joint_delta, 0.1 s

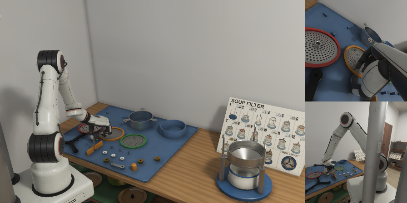R joints -45 35 116 -98 36 123, 543 336 6, 7 -1 -100, 99 -12 7, 11, tips 24 44 154, 25 90 157, 9 62 106, -14 57 94, -30 55 85. Torso joints 519. Base. Camera -419 -1119 1036, 62 66 -42, 71 -70 -4

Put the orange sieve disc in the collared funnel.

R501501501496500504499t500500500i500500500m500500500r500500500l500500500 B500500500
